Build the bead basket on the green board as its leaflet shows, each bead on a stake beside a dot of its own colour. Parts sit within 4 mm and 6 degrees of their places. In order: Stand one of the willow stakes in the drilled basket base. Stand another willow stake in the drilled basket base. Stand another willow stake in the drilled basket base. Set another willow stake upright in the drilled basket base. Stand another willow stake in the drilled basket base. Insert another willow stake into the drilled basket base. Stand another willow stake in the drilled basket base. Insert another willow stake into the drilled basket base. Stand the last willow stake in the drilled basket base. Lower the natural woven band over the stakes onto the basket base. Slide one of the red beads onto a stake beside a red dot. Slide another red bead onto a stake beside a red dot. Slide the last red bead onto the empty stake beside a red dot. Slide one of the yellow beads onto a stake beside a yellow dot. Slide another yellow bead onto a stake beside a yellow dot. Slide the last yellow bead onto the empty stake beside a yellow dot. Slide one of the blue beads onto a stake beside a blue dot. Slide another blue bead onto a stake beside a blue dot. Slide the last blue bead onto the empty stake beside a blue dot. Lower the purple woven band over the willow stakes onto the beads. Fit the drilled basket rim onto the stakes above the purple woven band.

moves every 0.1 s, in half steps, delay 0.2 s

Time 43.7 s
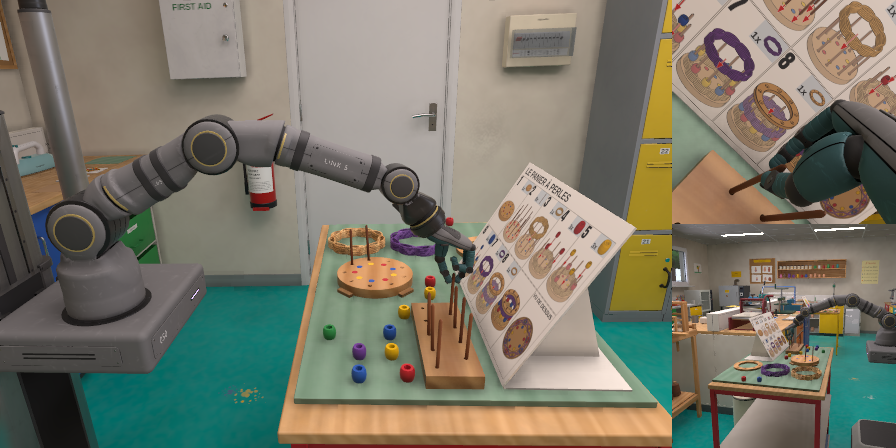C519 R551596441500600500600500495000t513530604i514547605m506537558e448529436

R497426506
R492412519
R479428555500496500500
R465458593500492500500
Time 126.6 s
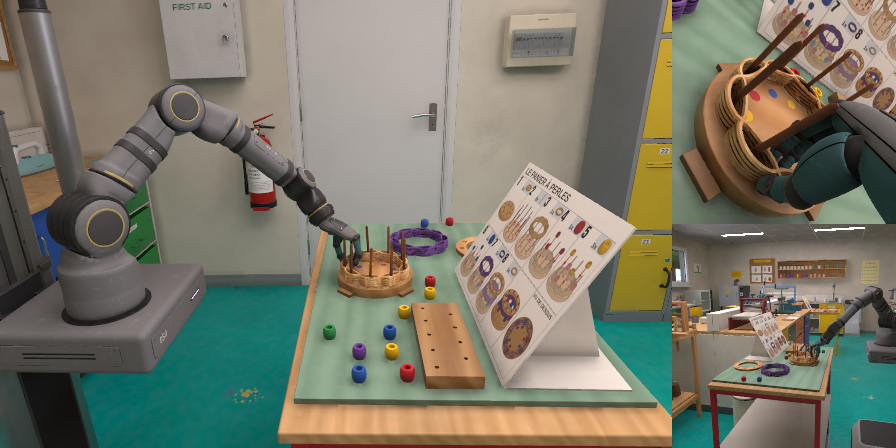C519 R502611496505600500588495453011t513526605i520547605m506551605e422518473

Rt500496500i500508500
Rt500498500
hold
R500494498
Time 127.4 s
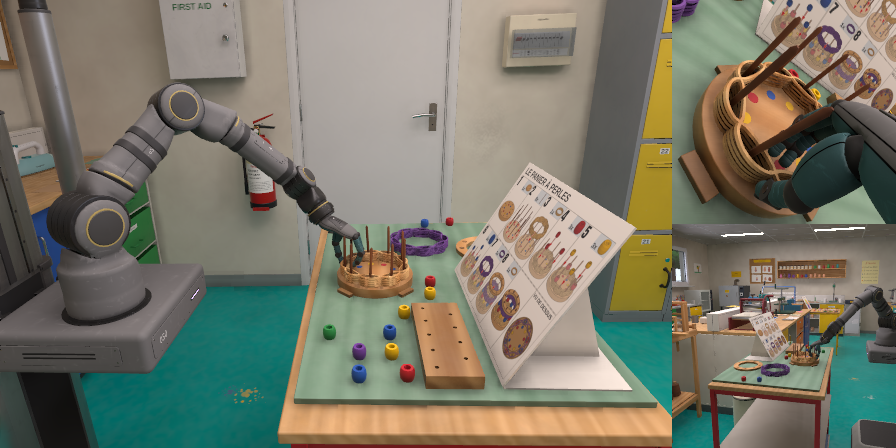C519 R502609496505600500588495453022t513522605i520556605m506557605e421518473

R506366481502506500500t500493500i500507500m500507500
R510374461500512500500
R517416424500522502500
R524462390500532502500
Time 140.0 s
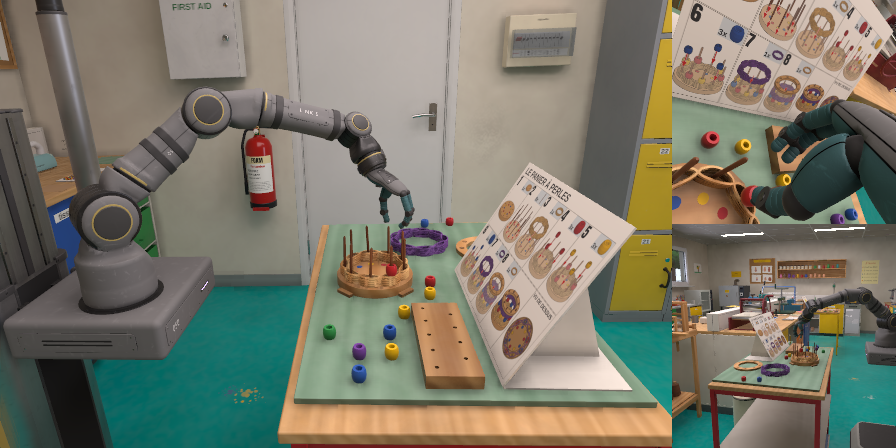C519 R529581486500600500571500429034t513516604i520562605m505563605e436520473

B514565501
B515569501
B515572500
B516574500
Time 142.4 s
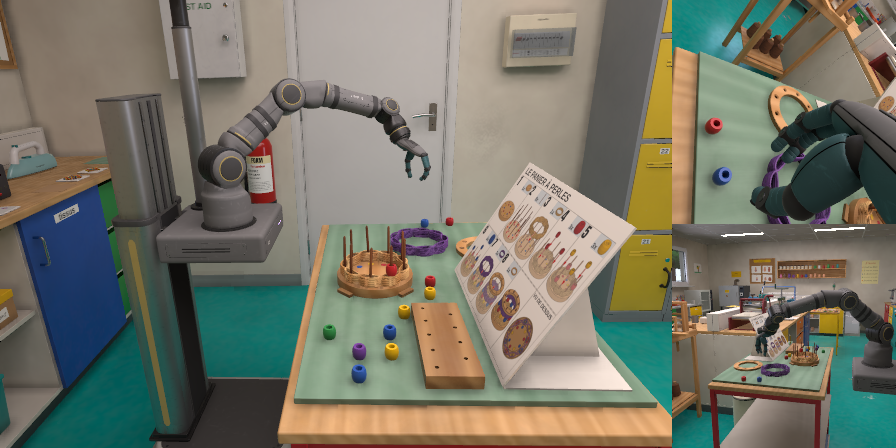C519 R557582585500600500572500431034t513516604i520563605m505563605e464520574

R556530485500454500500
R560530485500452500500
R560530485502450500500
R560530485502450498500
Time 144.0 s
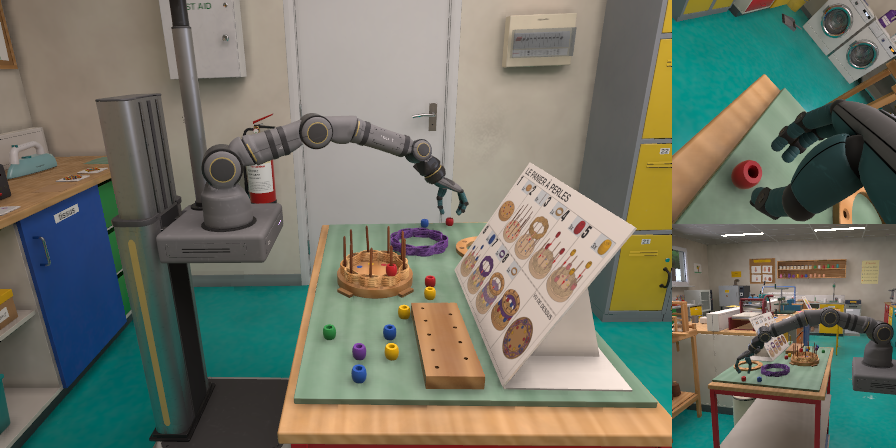C519 R583609580500600500600500495035t513516604i520563605m505563605e483542559

hold
hold
R500498500
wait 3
R501518504500500498500
R500538510
R500548510
R501544506
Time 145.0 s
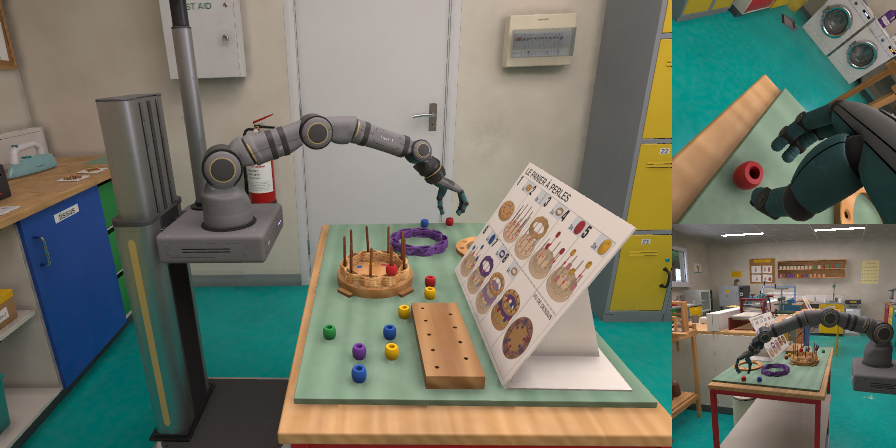C519 R583610580500600500600500495035t513516604i520563605m505563605e483542559

R500528500
hold
hold
Rt500502500i500498500m500497500
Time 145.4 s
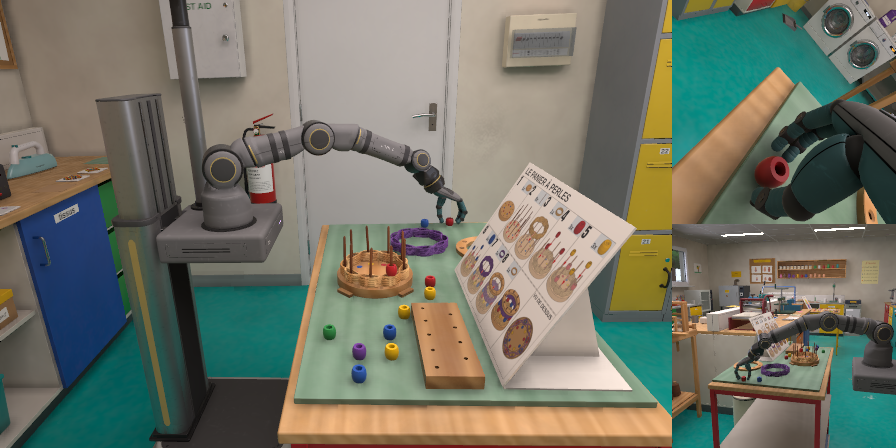C519 R583617581500600500600500495035t513516604i520563605m505563605e484547561

Rt500504500i500495500m500495500
Rm500495500
R500498500t500504500i500496500m500495500
Rt500503500i500496500m500495500
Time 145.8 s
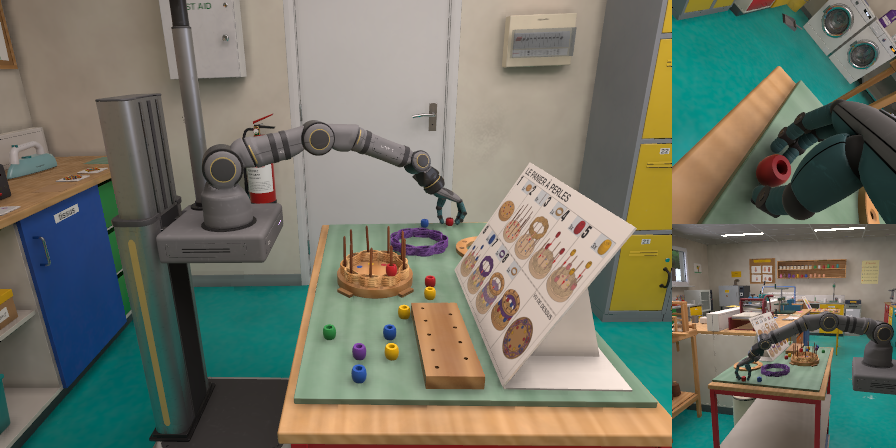C519 R583617581500600500600500495030t513518604i520560605m505560605e484547561

Rt500503500i500496500m500495500
Rt500503500i500496500m500495500
Rt500503500i500496500m500495499
Rt499499500i500496500m500494499
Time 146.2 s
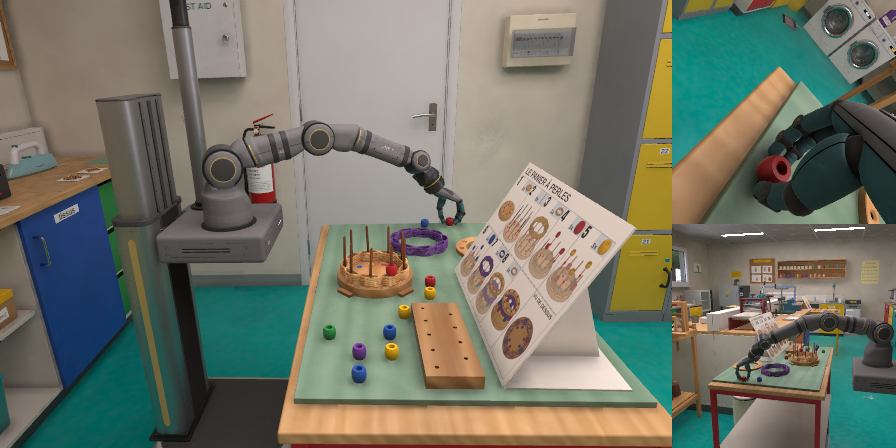C519 R583617581500600500600500495021t513521604i520556605m505554606e484547561

Rt500501500i499500500m500499500
Rt500506499i499499499m500498499
Rt501510498i499499499
R498494498i500497499
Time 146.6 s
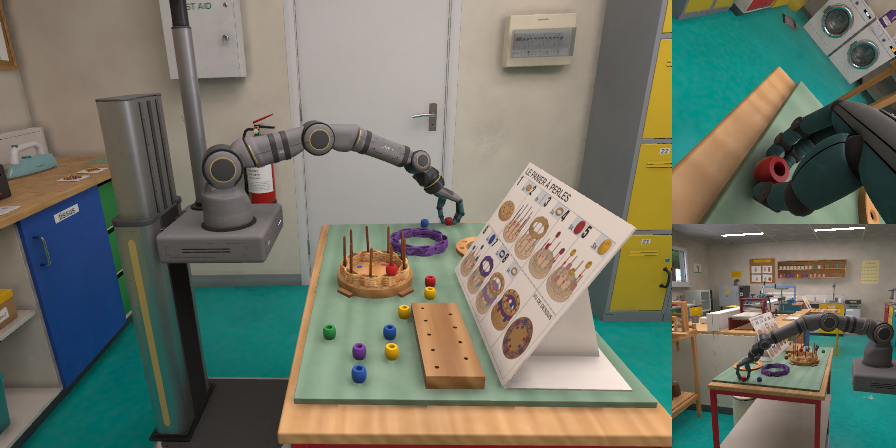C519 R583617581500600500600500495020t513520605i520554605m505551605e484547561

R497472495t500508498i500496499m500496499
R492448486498496500500
R472438456500488500500i499495499
R450440425500480500500
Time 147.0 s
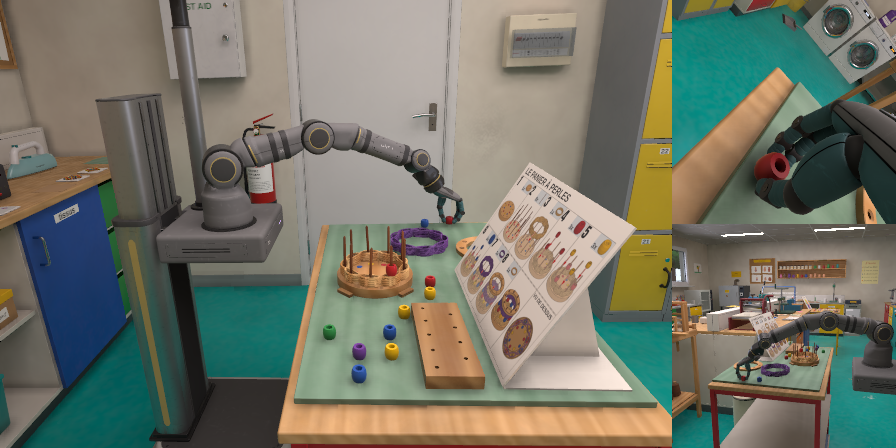C519 R583615581501600500600499495017t513523604i520554605m505552605e483546561

R430448399500474500500
R420454388500470500500
R418458386500470502500
R416458386500468502500
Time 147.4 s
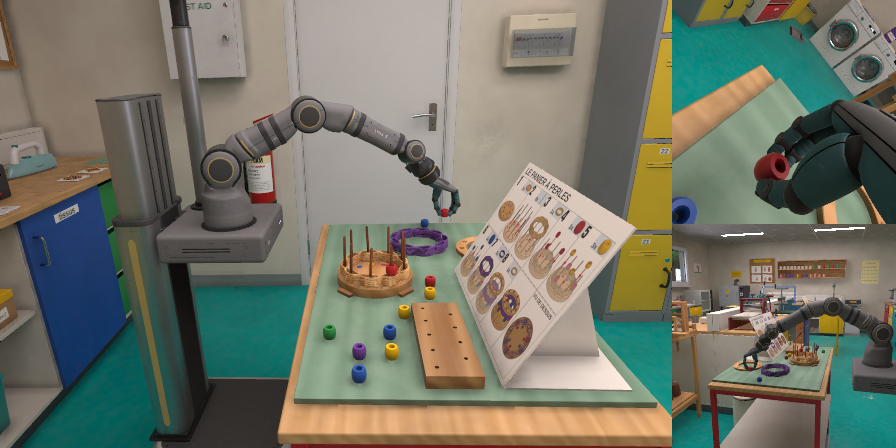C519 R575606570501600500600499505017t513523604i520554605m505551605e479530553

R418458386500468502500
R419458384500468502500
R421458385500470500500
R421456385500470500500
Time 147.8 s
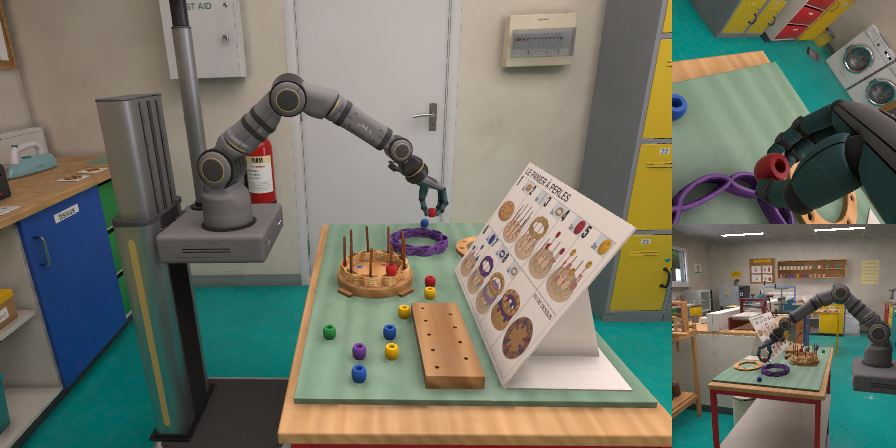C519 R562599552501600499598499522017t513523604i520554605m505551605e470517535

R421456385500468500500
R421458383502468502500
R421458383502468502500
R421458383502470502500e417510423
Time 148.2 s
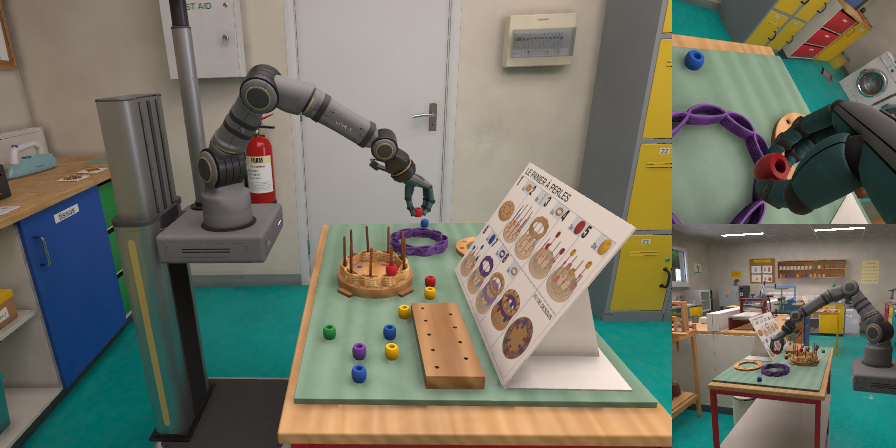C519 R549593533501600499592499538017t513523604i520554605m505551605e457512518

R421458385502470500500
R422460387502470500500
R432464401502474500500
R446472420500478502500
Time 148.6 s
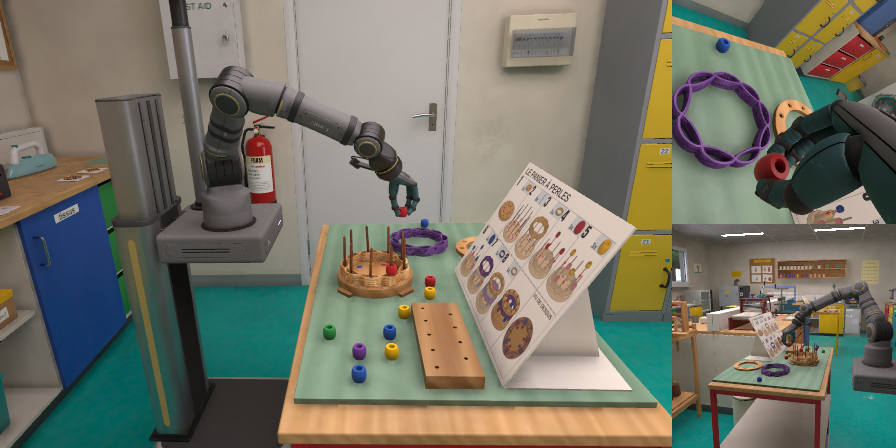C519 R536586515501600499585500553017t513523604i520554605m505551605e443512505

R467482451
R485490475
hold
hold
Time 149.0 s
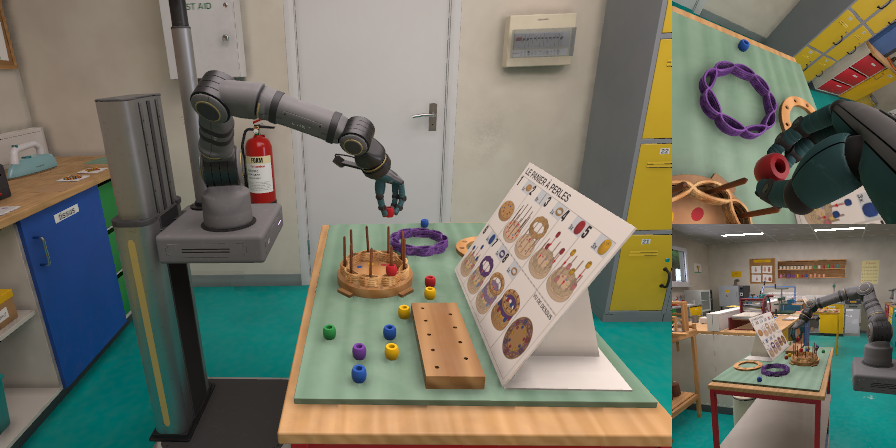C519 R527582503501600499578500563017t513523604i520554605m505551605e435514500

hold
R500500500
hold
hold
R502502500
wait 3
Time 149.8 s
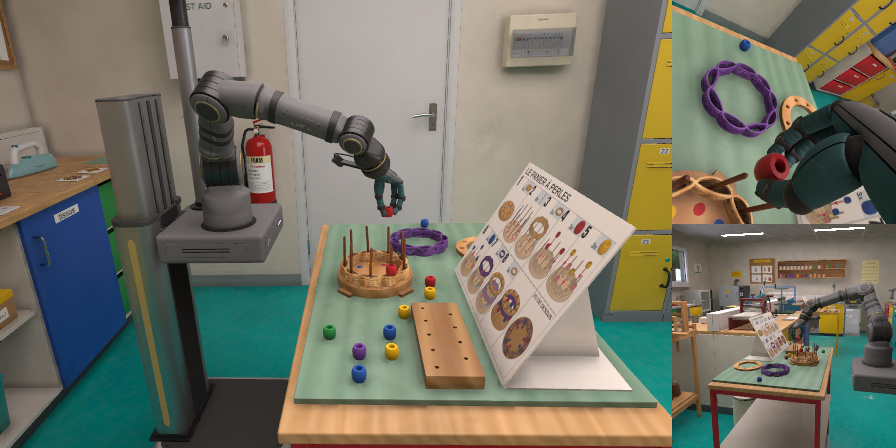C519 R527582503500600499578500563017t513523604i520554605m505551605e435514499

hold
R501514504
R500530508
R500538508
R501536504
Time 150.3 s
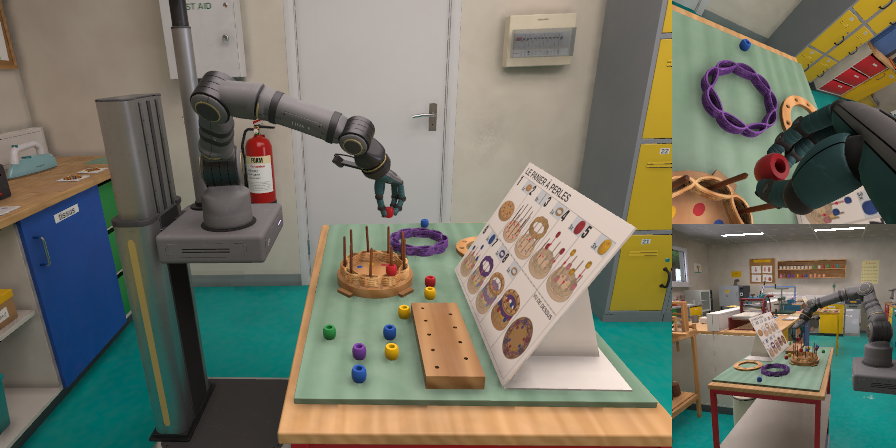C519 R527582503500600499578500563017t513523604i520554605m505551605e435515499

R502530502
R502532502
R502546502
R501562504
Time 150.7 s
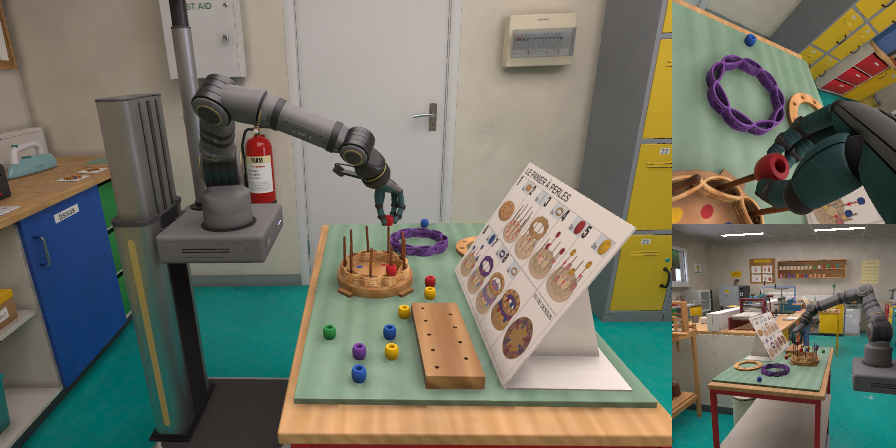C519 R527588504500600499578500563017t513523604i520554605m505551605e436516498

R501572504
R501572506
R501558504
R500540502
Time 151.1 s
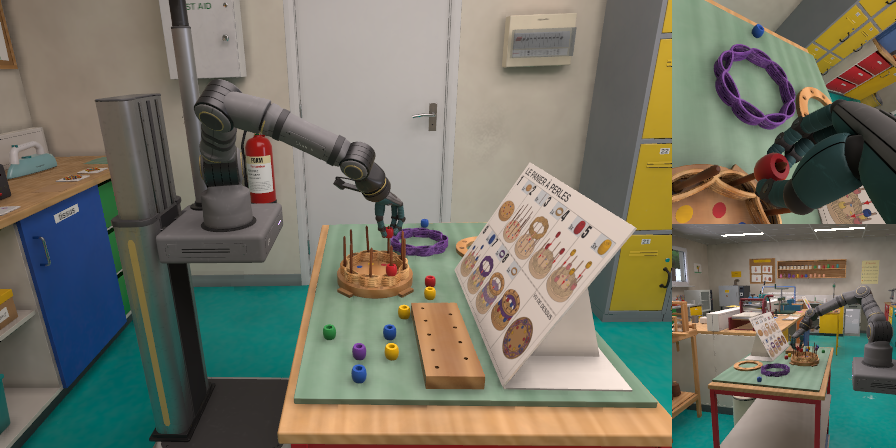C519 R528597504500600500578500563017t513523604i520554605m505551605e438519496

R500522500
hold
hold
hold
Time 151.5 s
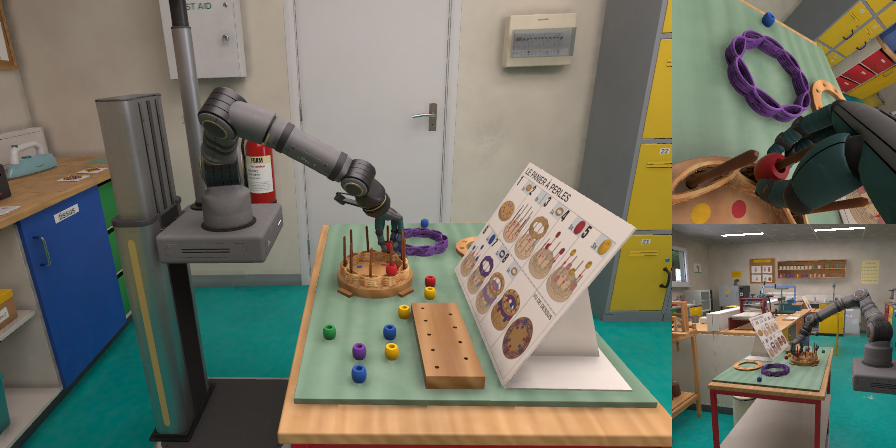C519 R528605505500600499578500563017t513523604i520554605m505551605e439523494

Rt501505499i500497499m500498499
Rt500502500i500499500m500499500
Rt500499500i500501500m500501500
Rt500499500i500501500m500501500
Rt500498500i500502500m500502500
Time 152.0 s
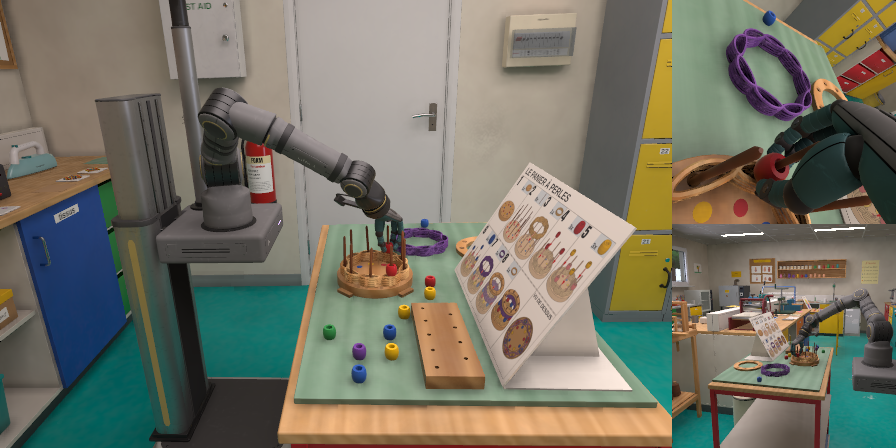C519 R528605505500600499578500563018t513523604i520554605m505551606e440523494

Rt500498500i500503500m500503500
Rt500495500i500506500m500507500
Rt500495500i500506500m500509500
hold
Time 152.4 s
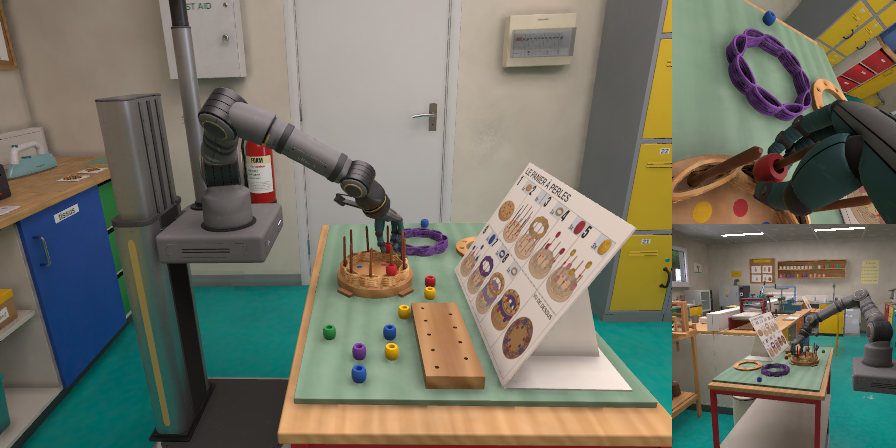C519 R528605505500600499578500563022t513521604i520556605m505554606e440523494

hold
hold
hold
R500494500
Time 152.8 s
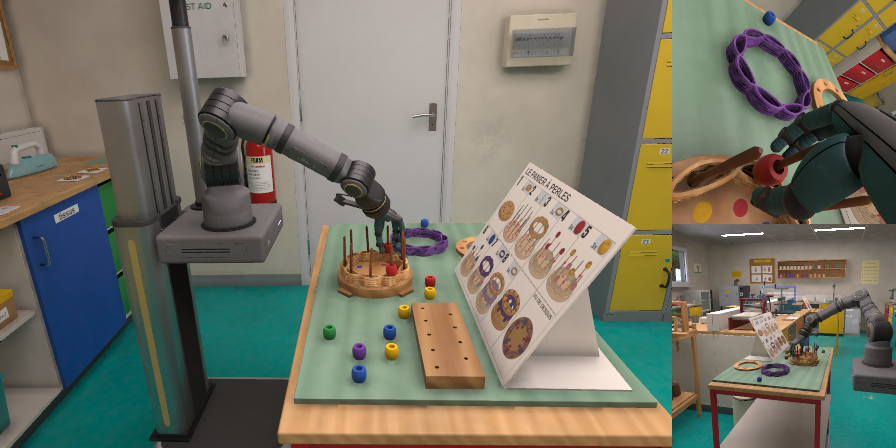C519 R528605505500600499578500563034t513516604i520562605m505562606e440523494

R500472500
R500442500
R502404500
R502380500502502500500t500499500i500501500m500501499
R505384495502512500500
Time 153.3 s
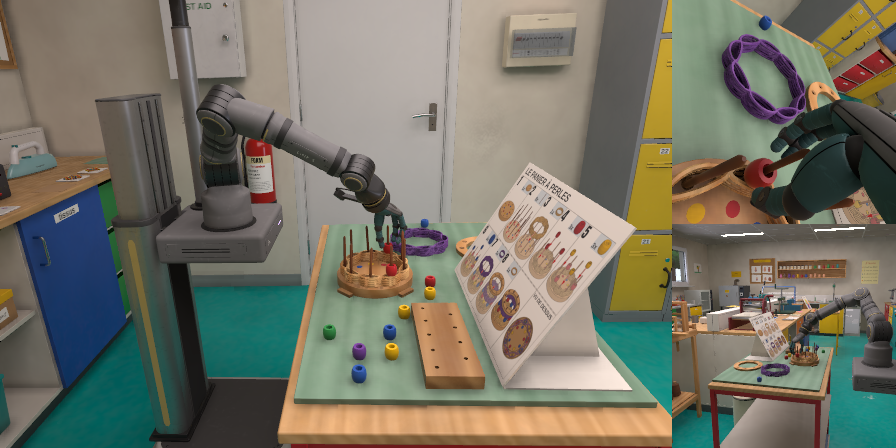C519 R527600505500600499578500563034t513516604i520562605m505562606e439521494

R508406491502526500500m500501500
R513444486500538500500
R515476485500546500500
R518496483500548500500
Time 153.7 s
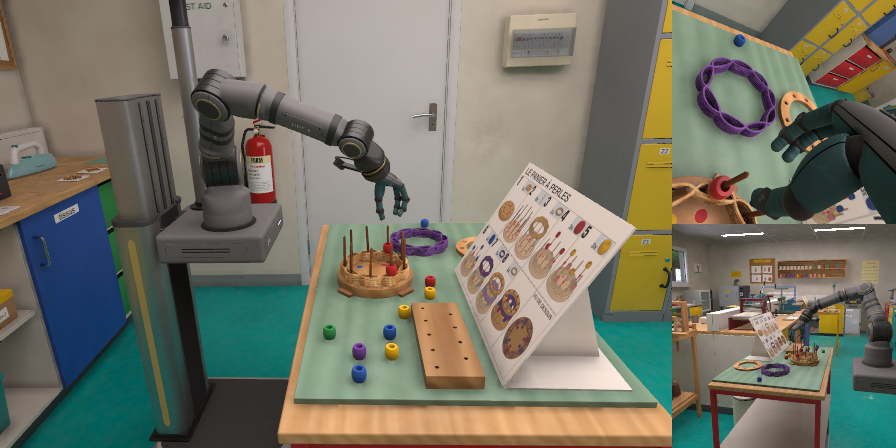C519 R528583504500600500583500556036t513515604i520563605m505563605e435514500

R516504481500550500500
R516504481500550500500
R516504481500552500500
R518506483500552500500
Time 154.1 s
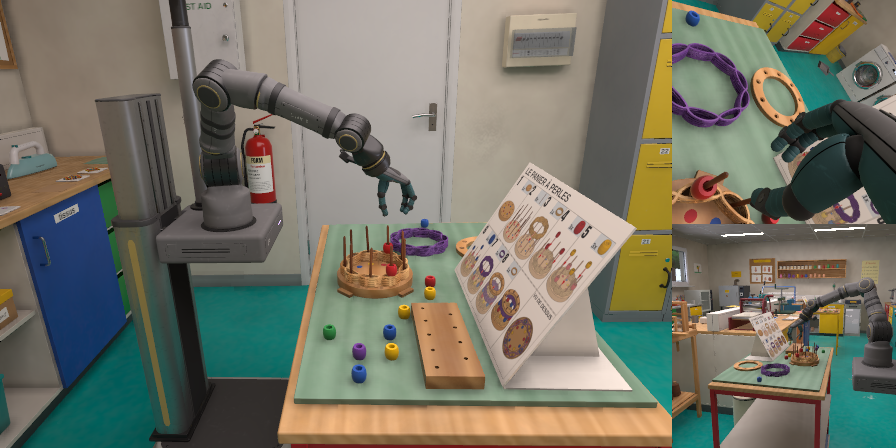C519 R531581501500600500595500532036t513515604i520563605m505564605e435509506

R518506483500552500500
R518506483500550500500
R516504483500550500500
R516504483498550500500
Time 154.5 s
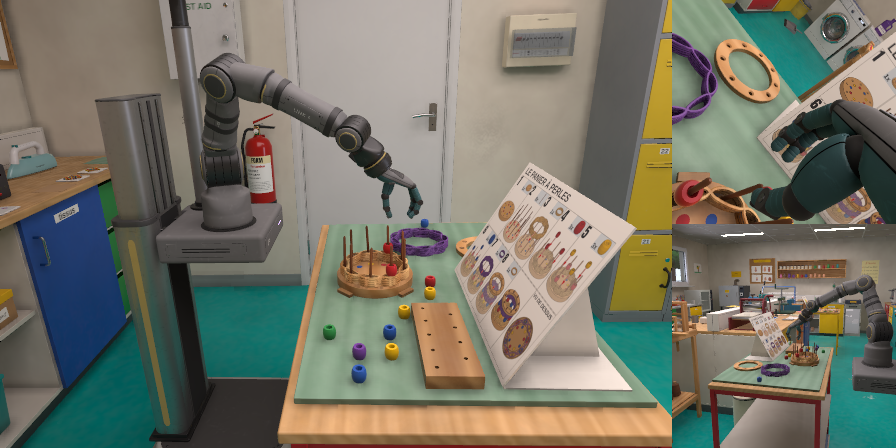C519 R533582498500600500600500504036t513515604i520563605m505564605e438505513

R516504483498550500500
R518504481498550500500
R518504481500552498500
R518502481500552498500
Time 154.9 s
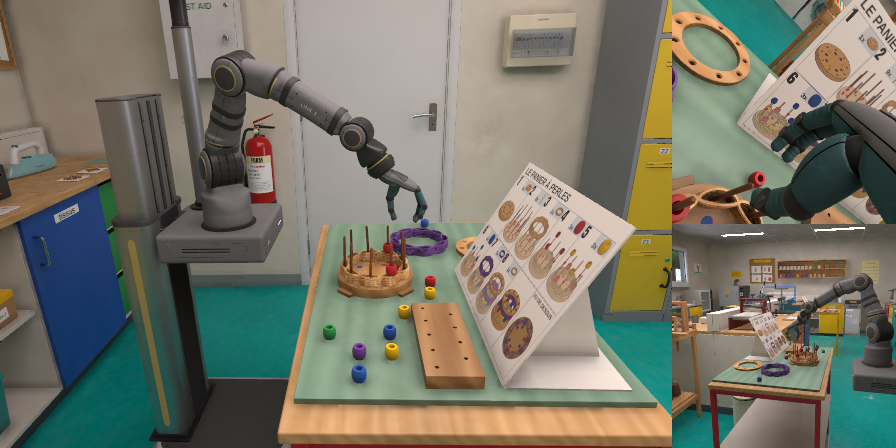C519 R536583495500600500597500476036t513515604i520563605m505564605e442503520

R516504483500552500500
R516504483500550500500
R516506481498550500500
R518504481498552500500
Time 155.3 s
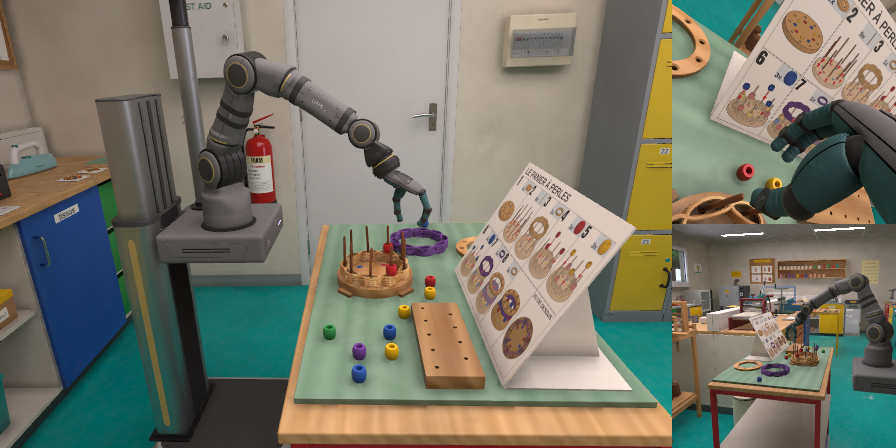C519 R538584492500600501586500449036t513515604i520563605m505564605e448503527

R518504481498552500500
R518506483500552500500
R516506483500552500500
R516506483500550500500
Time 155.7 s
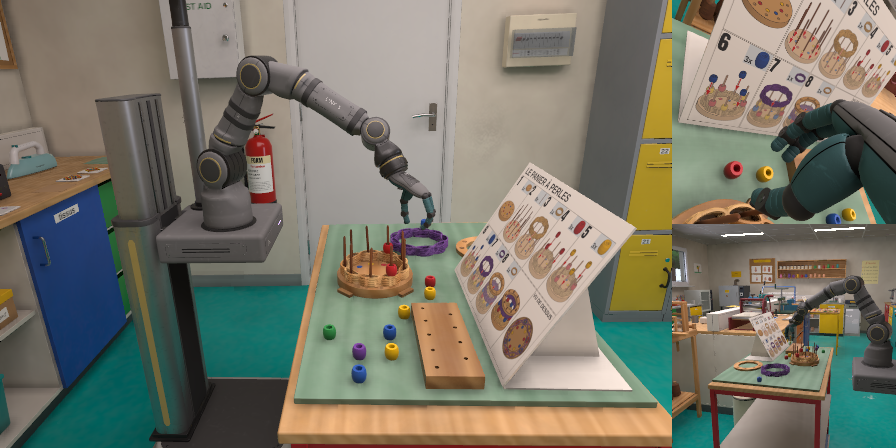C519 R541585489500600500569500427036t513515604i520563605m505564605e454505532

R516504481500550500500e540528504
R516506481500550500500
R516506481500552500500
R516506481500552500500
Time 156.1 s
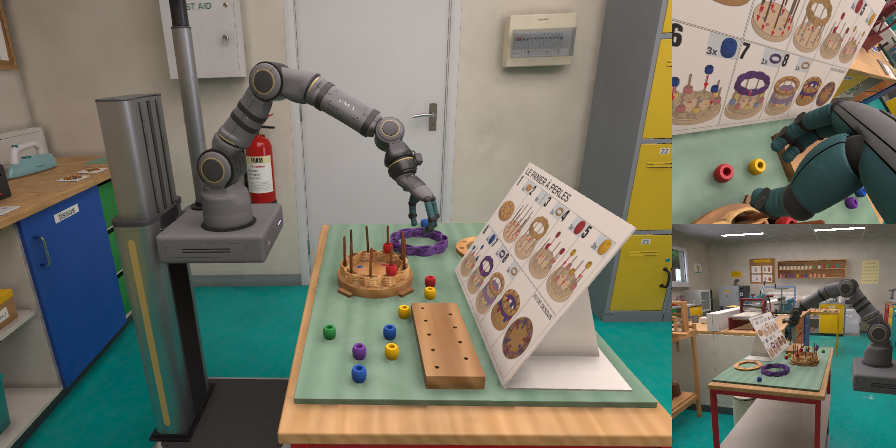C519 R544586487500600501545500411036t513515604i520563605m505564605e460509534

R518508483500550500500
R516518483500550500500
R516536483500548500500
R513572486500540500500
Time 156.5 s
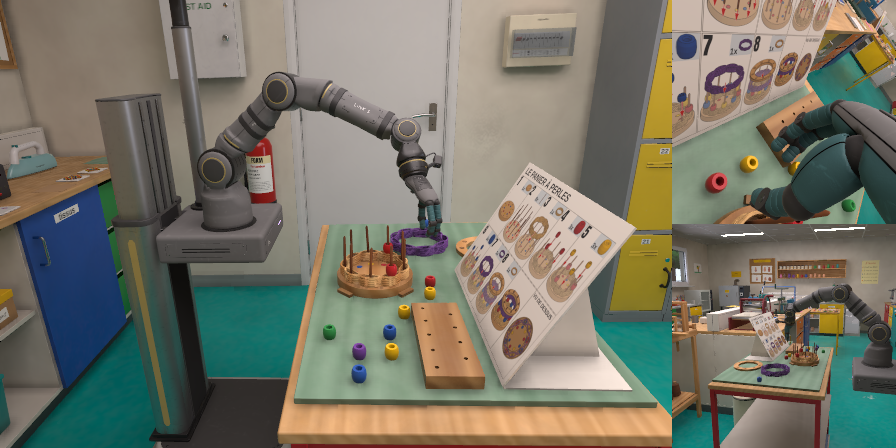C519 R546587484501600501518501402036t513515604i520563605m505564605e467515534

R510604490500528500500
R505612495
R503596496
R500560500
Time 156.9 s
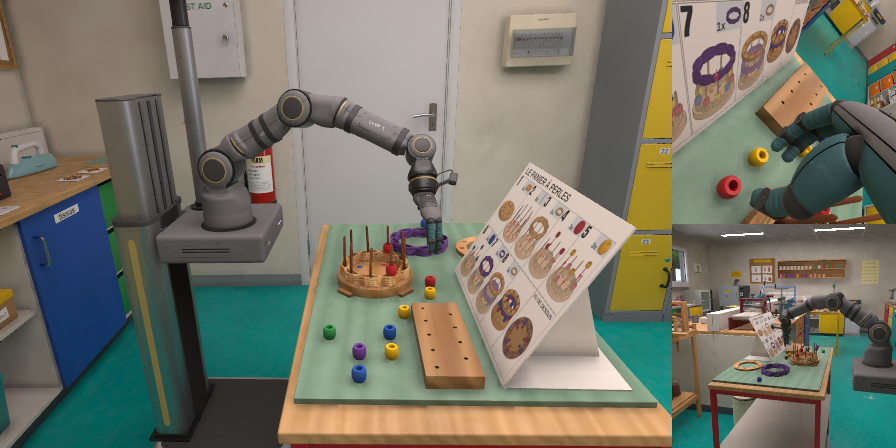C519 R549599482500600501497501400036t513515604i520563605m505564605e476525533

R500530500
R500510500500500500500
hold
hold
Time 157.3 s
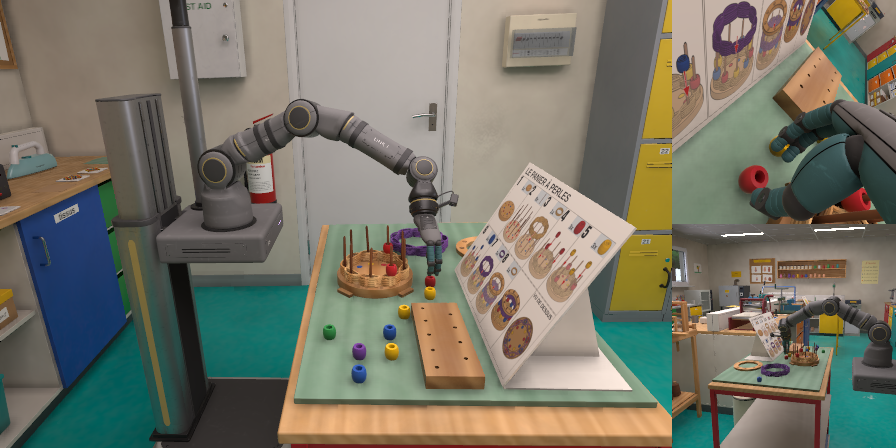C519 R549609481501600501495501400036t513515604i520563605m505564605e479531533

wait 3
R498498500
hold
hold
R500498498
hold
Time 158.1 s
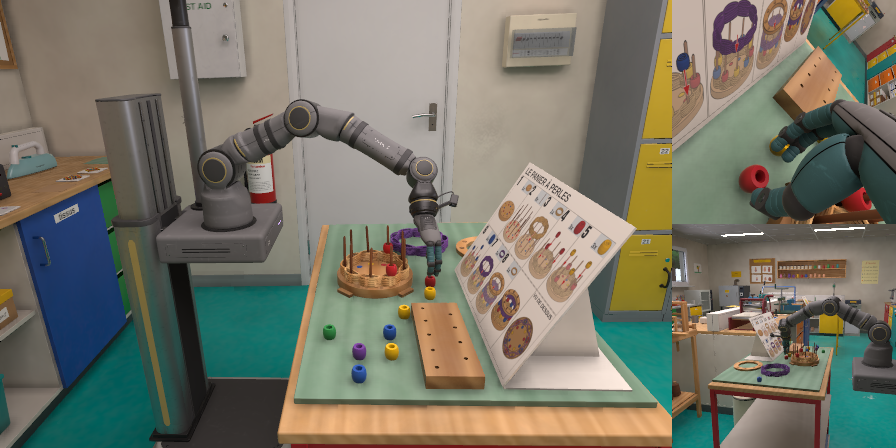C519 R549609481500600501495501400036t513515604i520563605m505564605e479531533

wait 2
R498520500498500502500
R498540500
R498550500
R498544498
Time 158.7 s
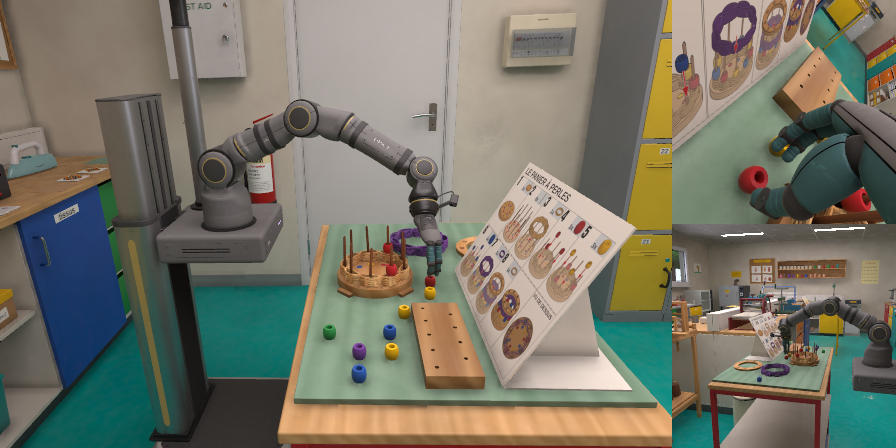C519 R549609481500600501495501400036t513515604i520563605m505564605e479531533

R498526498
R498514500
hold
Rt500503500i500497500m500497500
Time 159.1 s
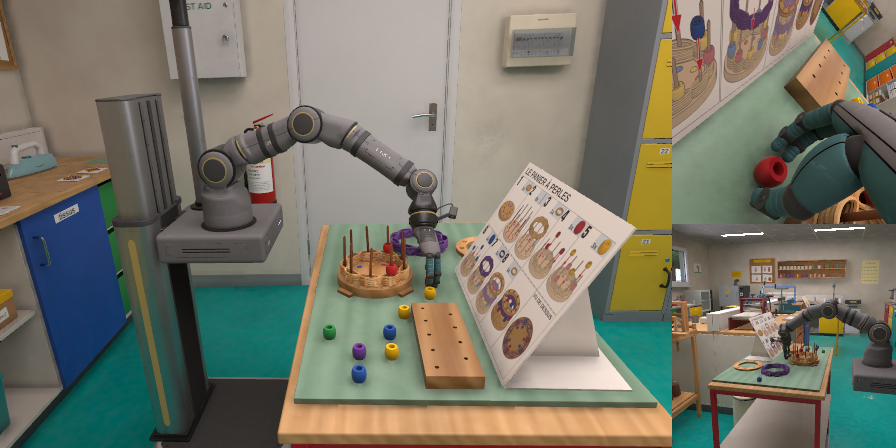C519 R548616481500600500495500400036t513515604i520563605m505564605e481535533

Rt500505500i500495500m500495500
Rm500495500
Rt500504500i500495500m500495500
Rt500504500i500495500m500495500
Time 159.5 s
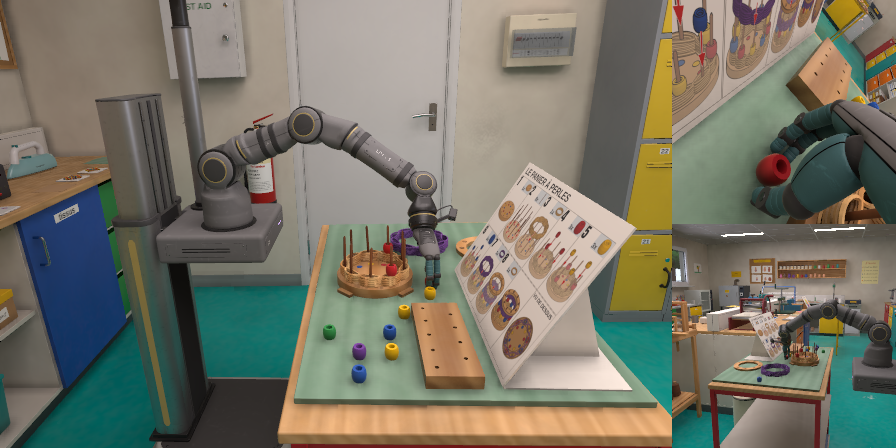C519 R548617481500600500495500400031t513517604i520561605m505561605e481535533

Rt500504500i500495500m500495500
Rt500504500i500495500m500494500
Rt500499500i499495500m500494500
Rt500502499i499499499m500499499
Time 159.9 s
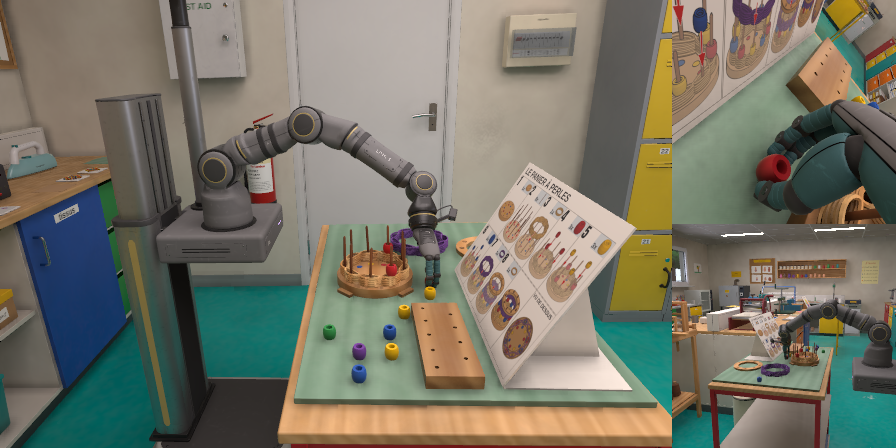C519 R548617481500600500495500400021t513522604i521555605m505555606e481535533

Rt500507498i499498499m500498498
R500494500t501511497
R500470498t501509498
R500438498i500497499m500496499
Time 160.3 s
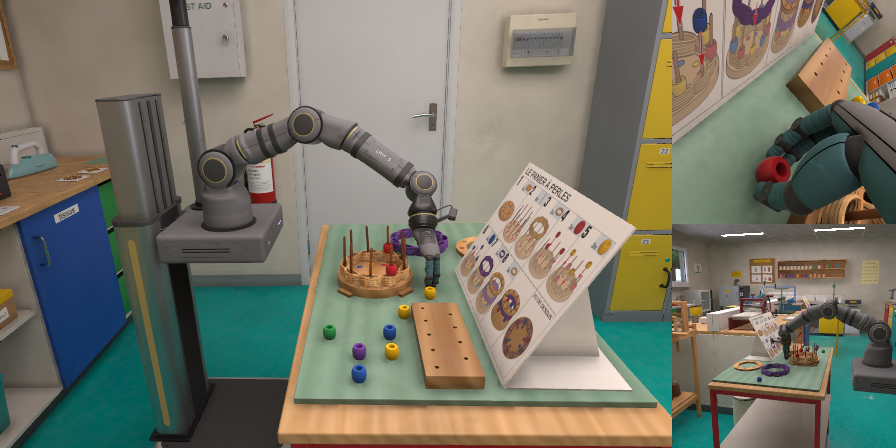C519 R548617481500600500495500400019t513521604i520553605m505553605e481535533

R500400498i499496499
R498374500t500507499
R493358503500494500500
R487360504500486500500
